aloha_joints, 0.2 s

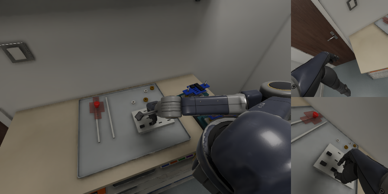R joints 82 84 -110 126 36 -64 76, 406 -294 73, 1 0 -100, 96 -27 1, 10, tips 15 29 124, 15 65 126, 7 43 74, -10 40 66, -21 39 60. L joints 94 89 -44 98 93 -99 4, 368 451 346, 0 0 -100, -100 0 0, 96, tips 15 12 123, 21 -106 124, 4 -106 125, -13 -107 122, -28 -104 102. Torso joints 600. Base. Head -34 44. Camera 100 -46 606, 59 -41 -70, -57 -83 0
[1.639, 1.550, -0.763, 1.706, 1.619, -1.730, 0.075, 1.00, 0.015, 0.012, 0.123, 0.021, -0.106, 0.124, 0.004, -0.106, 0.125, -0.013, -0.107, 0.122, -0.028, -0.104, 0.102, 1.427, 1.470, -1.914, 2.208, 0.635, -1.115, 1.319, 0.10, 0.015, 0.029, 0.124, 0.015, 0.065, 0.126, 0.007, 0.043, 0.074, -0.010, 0.040, 0.066, -0.021, 0.039, 0.060, 0.600, 0.000, 0.000, 0.000, -0.601, 0.768]

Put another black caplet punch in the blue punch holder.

[1.638, 1.551, -0.763, 1.706, 1.619, -1.730, 0.075, 1.00, 0.015, 0.012, 0.123, 0.021, -0.106, 0.124, 0.004, -0.106, 0.125, -0.013, -0.107, 0.122, -0.028, -0.104, 0.102, 1.432, 1.449, -1.941, 2.197, 0.603, -1.099, 1.313, 0.10, 0.015, 0.029, 0.124, 0.015, 0.065, 0.126, 0.007, 0.043, 0.074, -0.010, 0.040, 0.065, -0.022, 0.039, 0.060, 0.600, 0.000, 0.000, 0.000, -0.600, 0.768]
